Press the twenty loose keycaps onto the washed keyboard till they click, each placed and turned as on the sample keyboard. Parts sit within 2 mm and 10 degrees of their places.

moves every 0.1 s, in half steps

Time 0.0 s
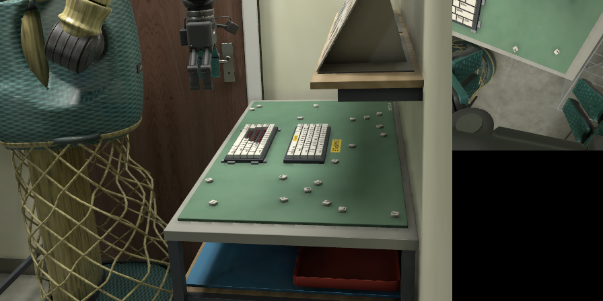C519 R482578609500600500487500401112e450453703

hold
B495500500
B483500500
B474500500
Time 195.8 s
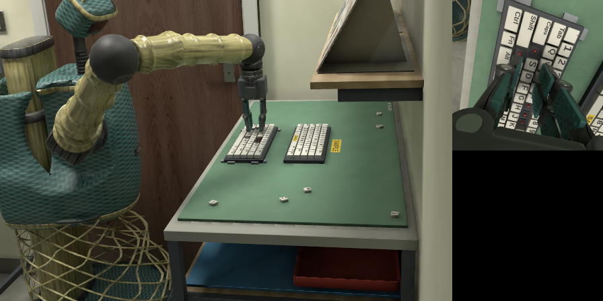C519 R512634701501600506598500480026e430560610

R500500500500500500474
hold
hold
hold
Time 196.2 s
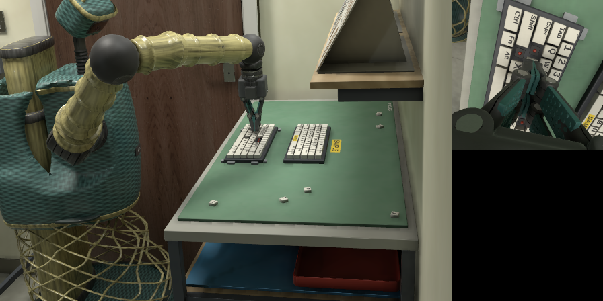C519 R512634701501600506598500480000e430560610

hold
R498506501
R499514503
R501520502
R500524500
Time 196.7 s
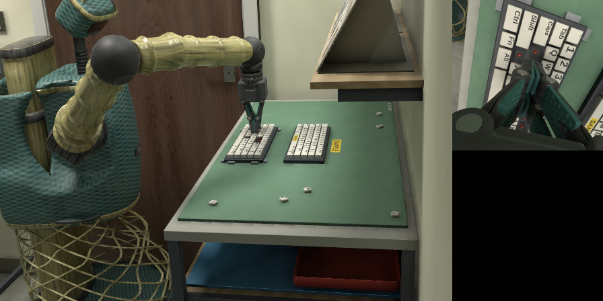C519 R512636701501600506598500480000e431561610

R500528500
R500534500
R502534499
hold
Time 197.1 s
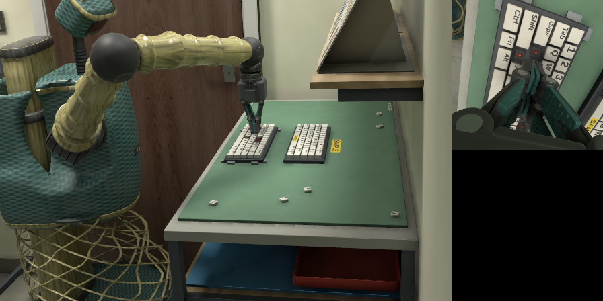C519 R512636701501600504598499480000e431560611

R502534499
hold
R502530499
R500508500
R502484499506500501524
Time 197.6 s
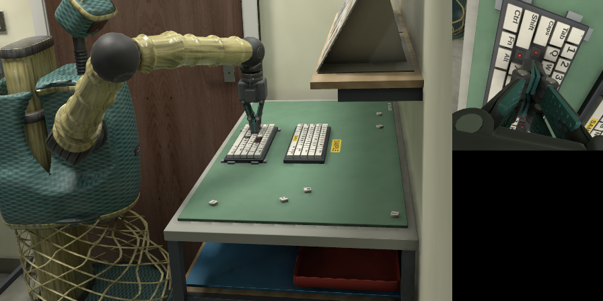C519 R512636701501600504598500480000e431560611

R506472488507508500500e486508483
R516470470511520498500
R532482437517536496500
R546492408522548492500
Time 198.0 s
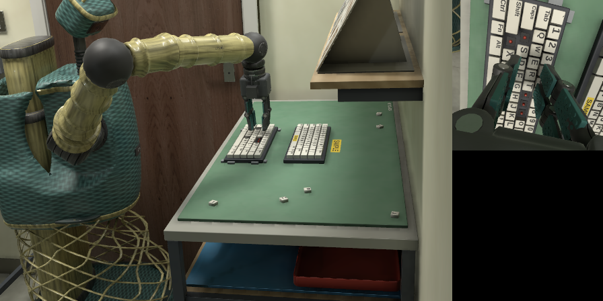C519 R516631694503599512594501466030e426563606

R552494392523554487500e440550434
R551496387521556485500e440552437
R551496387520556484500e440548444
R551496387516558481500e441542453
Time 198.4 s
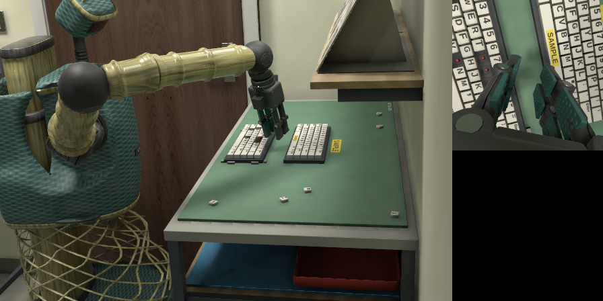C519 R526630673518596522576501435030e413573593

R551496387514558478500
R549496388513556477500
R548496389510556476500e451530471
R547496388507558475500e461526478
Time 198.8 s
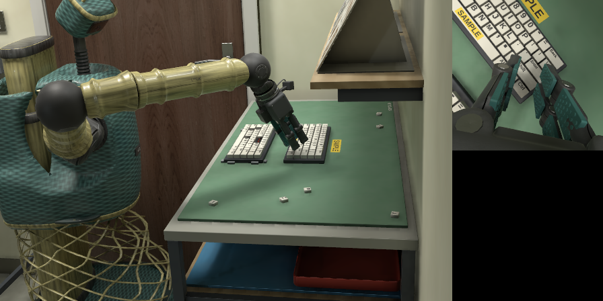C519 R536630648542589520542501409030e402581585

R548496389503558473500e467516484
R546496391502558472500e476510490
R544496392501558473500e486498497
R544496392496558473500e498492504
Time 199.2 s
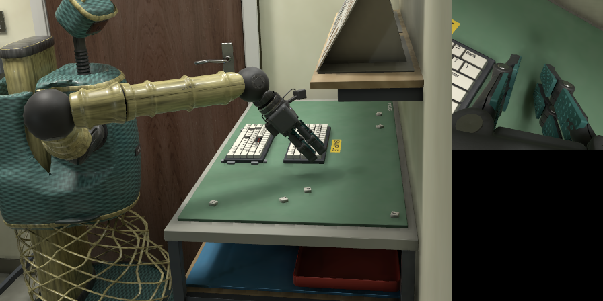C519 R547630620564577497495500400030e396584583

R547494395493552476500e513488508
R548494397492546478500e521488510
R548494397494530485500e526494509
R549498396495516493500e529502507
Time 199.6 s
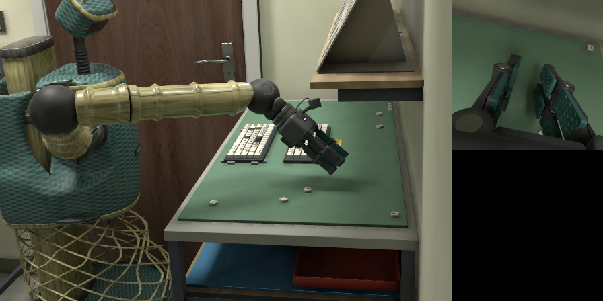C519 R556629600570567474465500406030e400582584

R550496393e531506506
R552496396e533506506
R552496396e539508507
R551498397e543510509
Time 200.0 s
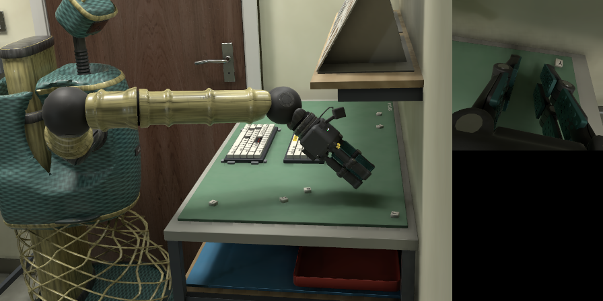C519 R567629574569566471461500408030e407584585

R548504404e546514510
R543508417e545518508
R529510444
R517506471498502497500
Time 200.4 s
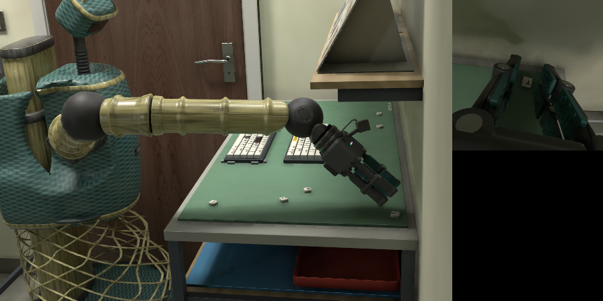C519 R575631556569566471461500408030e416587587

R508500490
hold
hold
hold
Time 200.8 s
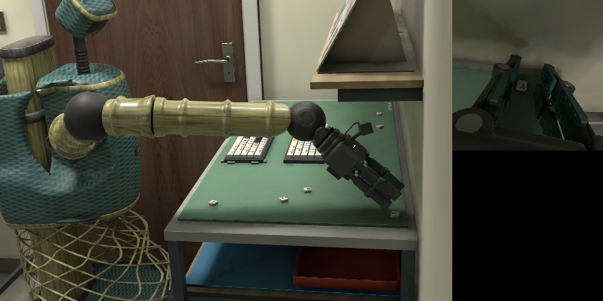C519 R577632554570565470461499408030e417588587

hold
hold
R501496504
hold
hold
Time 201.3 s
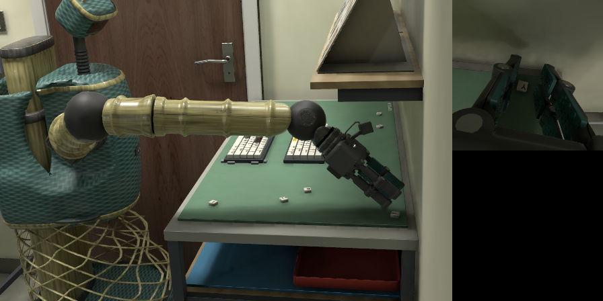C519 R577632554570565469461499408030e417587587

hold
R509506499
R517512496
R518520495
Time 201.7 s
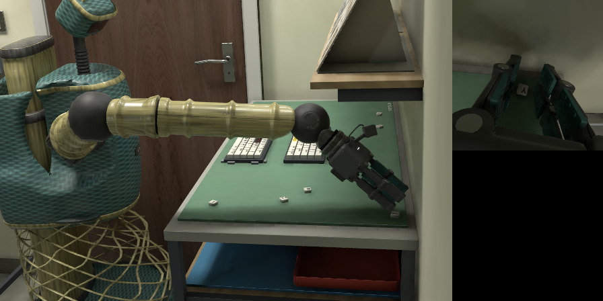C519 R579634553570565470461499408030e419588588

R514520495500502500500
R508516497
R504508502
hold
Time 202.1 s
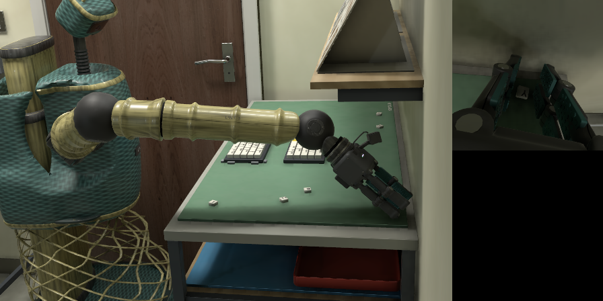C519 R581637553570565469460499408030e422589589

hold
R499498503500500500481
hold
hold
hold
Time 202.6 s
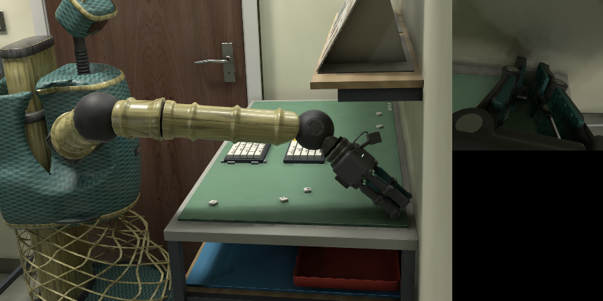C519 R581637553570565469460499408016e422589589

hold
R498500501
R498500501500500500494
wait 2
R499490503
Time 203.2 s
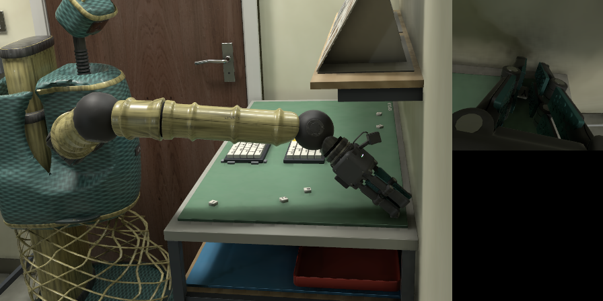C519 R581637553570565469460499408015e422589589

R496482508
R482474527
R468476549e462488490
R452484572e448488485
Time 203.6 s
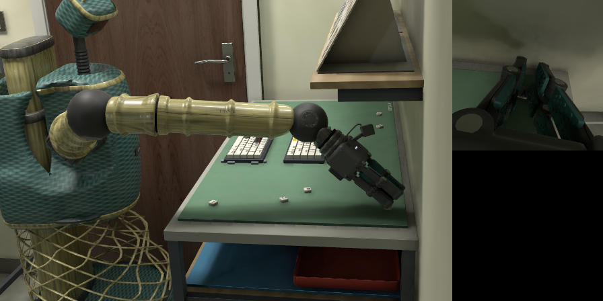C519 R577633558570564469460499408015e417586588

R444494585e443488484
R440498592e441490485
R438498594e447494486
R437500595e450496488
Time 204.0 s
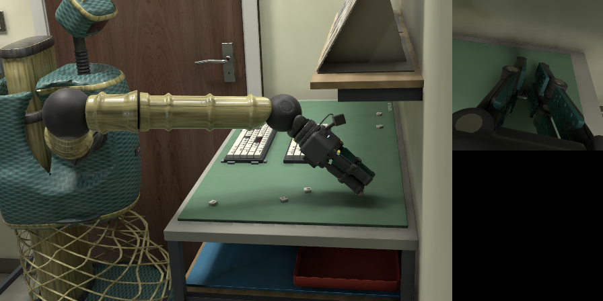C519 R566633575570564468460499409015e405584584

R437500595e456500489
R438500594e462502490
R438500594e465502492
R438500594e469500494
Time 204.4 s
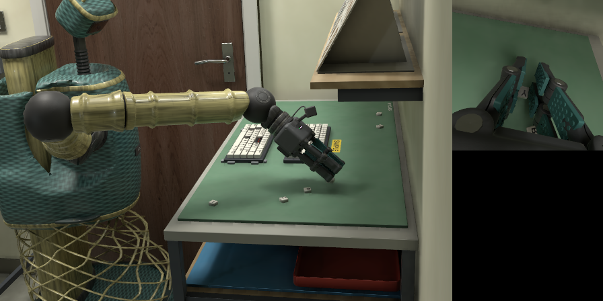C519 R553632594570564469460499409015e396585582

R438500594e475500495
R440502592e481498496
R444506587e484496499
R452510572e491496501
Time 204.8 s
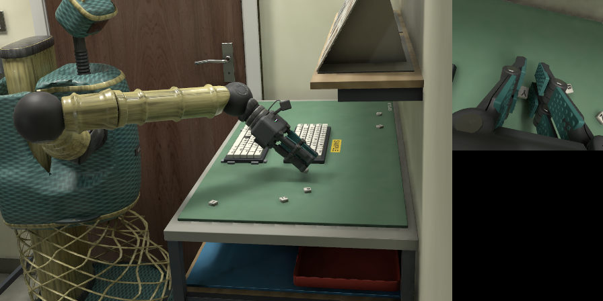C519 R538633616570564469460499409015e391584581

R464514554e496498501
R481516532
R495514513
R499510503
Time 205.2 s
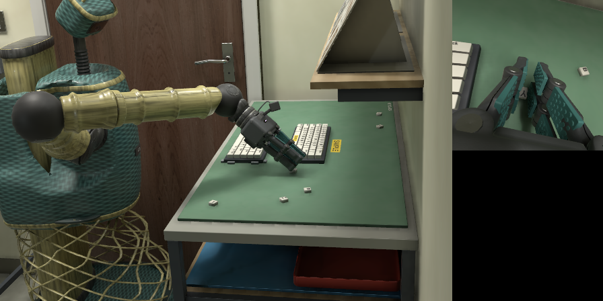C519 R533636624570564469460499408009e390584581

hold
hold
hold
hold
R500500500500500500520
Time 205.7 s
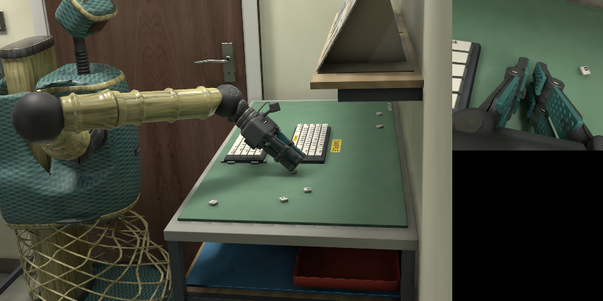C519 R533636624570565469460499408009e390584581

hold
hold
hold
R501496502
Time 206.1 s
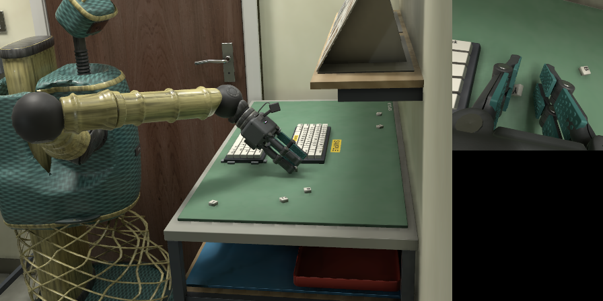C519 R533636624570565469460500408029e390585581

R501488502
R499478503
R498472501e496498501
R498472501e498508497
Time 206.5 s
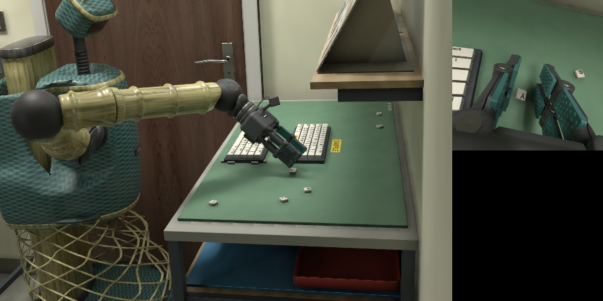C519 R533632624570564469460499408029e390584582

R500486500e499508496
Re502504499
hold
hold
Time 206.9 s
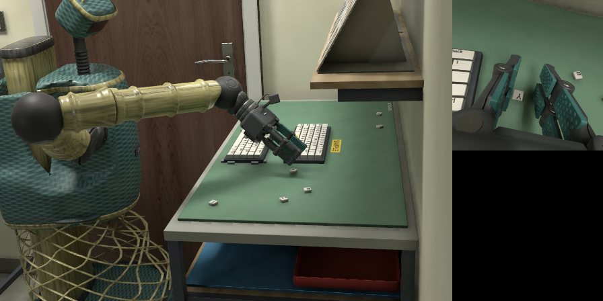C519 R533631624570565469460499408029e390585581

hold
hold
hold
R500500500
hold
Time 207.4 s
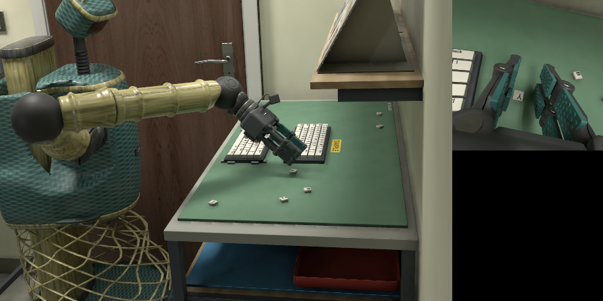C519 R534631624570565469460499408029e390585581

hold
R500492500502512506500
R502486499506526513500
R504484499513546523500
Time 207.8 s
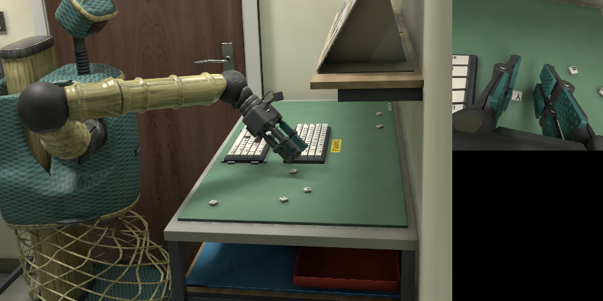C519 R534629623561570463448500415029e393579584

R503490498522564531500e584410569
R503496498529574531500e591426569
R502502496534578528500
R498504494538578523500e568476543
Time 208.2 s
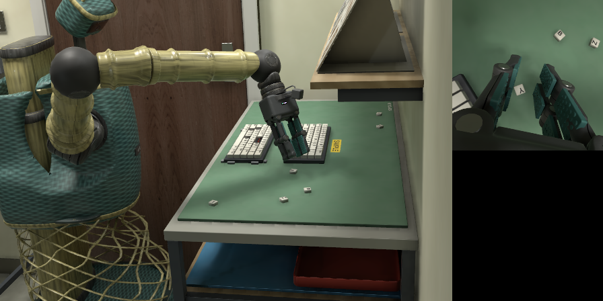C519 R534629622521588458411500455029e410564597

R495502496539576517500
R492504496541576510500e533510509
R492506496542576505500e517520493
R491514497540572499500e498528480
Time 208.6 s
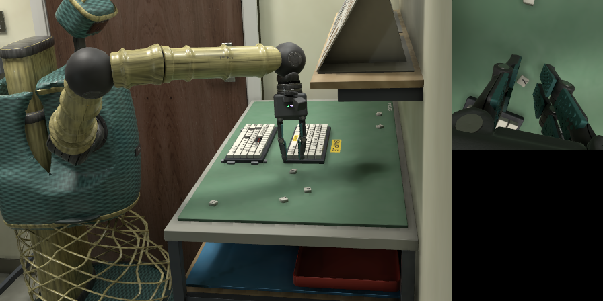C519 R532630621497598483401499511029e418565600

R492518498535564495500e483530473
R493516500525546495500
R496512501514526495500
R497506502505512497500
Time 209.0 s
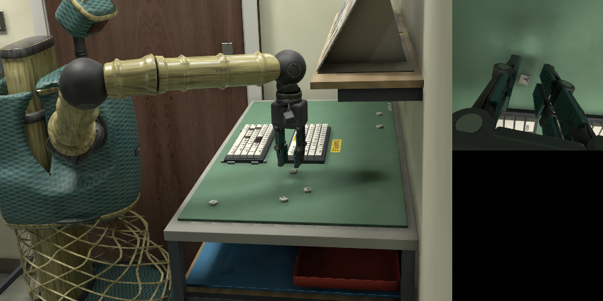C519 R531634621498600499408499540029e415570595

hold
hold
R501498502
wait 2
R500508500
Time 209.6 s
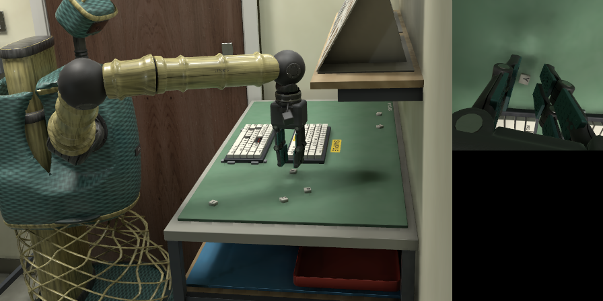C519 R531633621499600499408499540029e414570595

R500518500
R500524500
R499526503
R499520503
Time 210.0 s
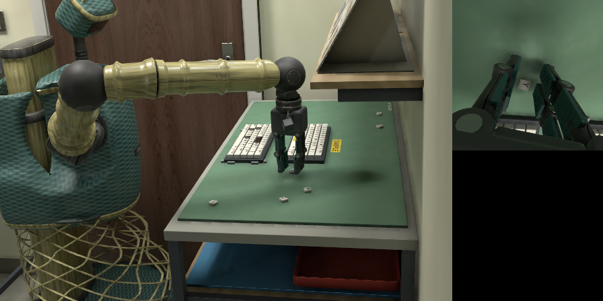C519 R531638621499600499408499540029e415571594

R501512502
R500504500e501510494
hold
hold
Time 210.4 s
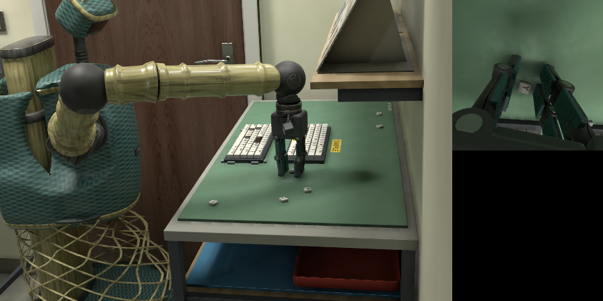C519 R531640621499600499408499540029e415573594

R499498503500500500481
hold
hold
R500500500
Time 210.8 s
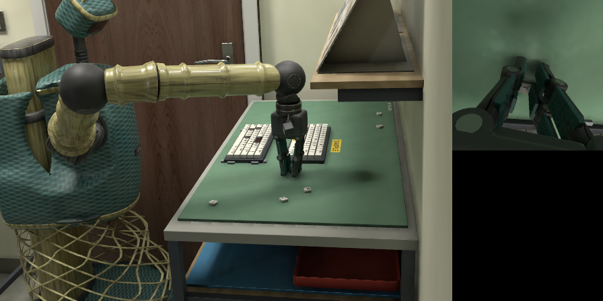C519 R531640621499600499408499540016e415573594

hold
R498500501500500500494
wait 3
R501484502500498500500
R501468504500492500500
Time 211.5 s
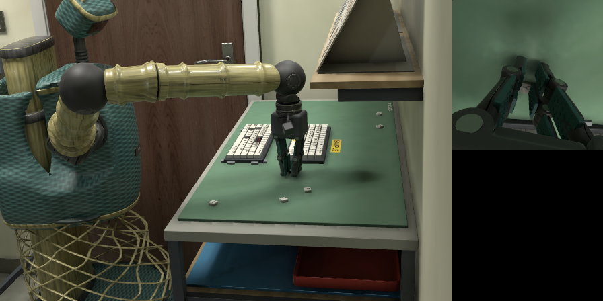C519 R531639621499600499408499540016e415572594

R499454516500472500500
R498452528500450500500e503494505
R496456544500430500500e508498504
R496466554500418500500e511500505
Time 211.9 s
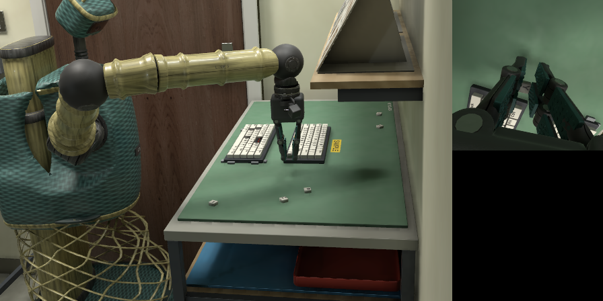C519 R531630627499600500400499506016e415571595

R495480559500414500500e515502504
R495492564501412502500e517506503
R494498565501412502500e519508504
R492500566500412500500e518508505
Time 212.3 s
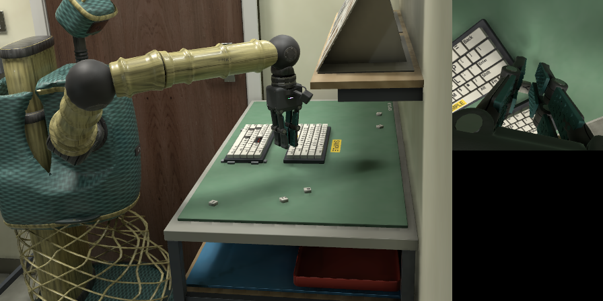C519 R530627640498600499417498444016e419572596

R489498568500412500500e517506503
R487498570500412500500e518506505
R487500570501412502500e519506506
R486500571501412502500e520504508
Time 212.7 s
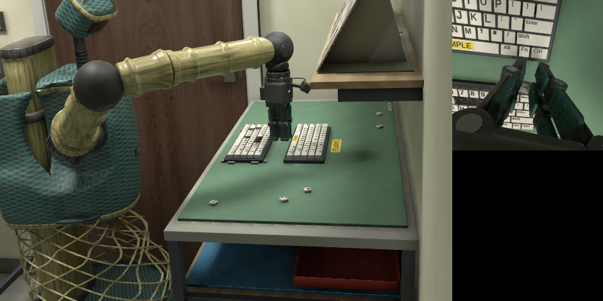C519 R527627655499600498470498405016e423573597

R483500570503414501500e522504507
R481500571502414499500e522506507
R480500570500412500500e522508507
R477500569500412500500e523508509
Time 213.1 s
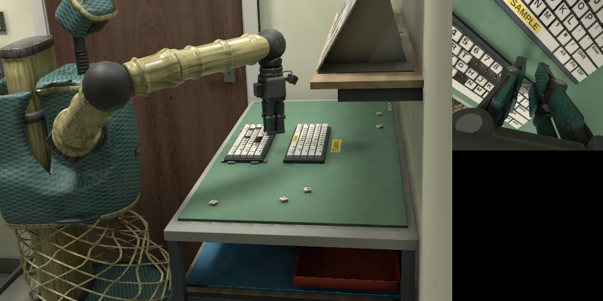C519 R524627670499600498535499406016e428574599

R474500569501414502500e521506510
R473504567501414502500e523506509
R474512564501414502500e525510507
R474522557500420500500e522516504
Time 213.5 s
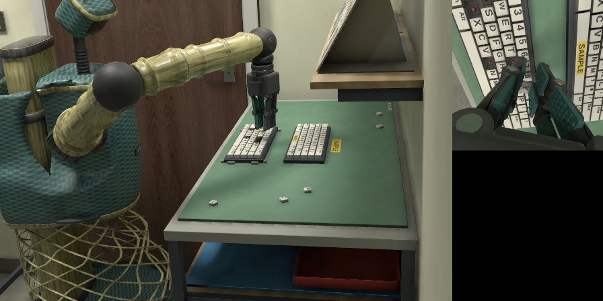C519 R518628684499600499585500447016e433575601

R480528541500436500500
R487526526503456501500
R493522515503478501500
R496520505
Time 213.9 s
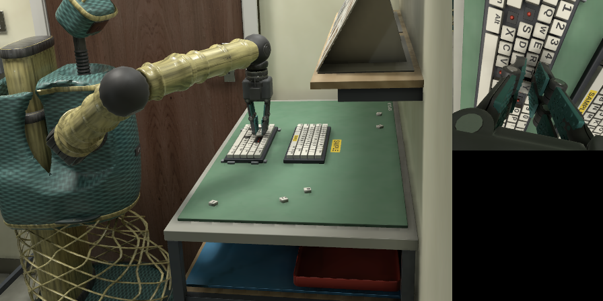C519 R515634691499600499598501479016e436578601

R500512500
R500506500
hold
hold
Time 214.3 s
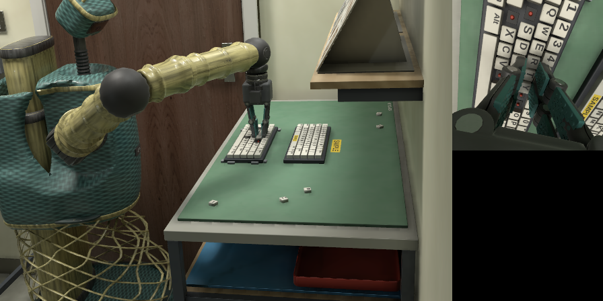C519 R515636691499600499598501479016e436578601

hold
R501500502500500500510
hold
R500500500500500500505
hold
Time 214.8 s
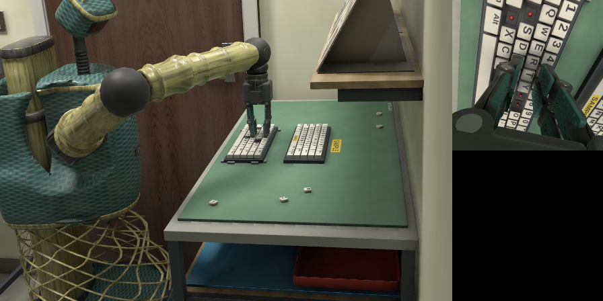C519 R515636691499600499598501479023e436578601

R500500500
R501496502
R501492502500500500504
R501490504506500498500
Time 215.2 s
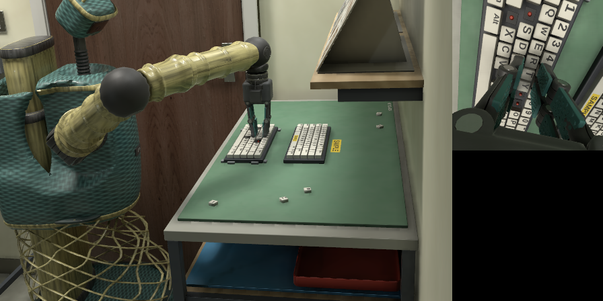C519 R515635691499600499598501479022e436578601

R500492507513500498500
R501496504511500498500
hold
hold
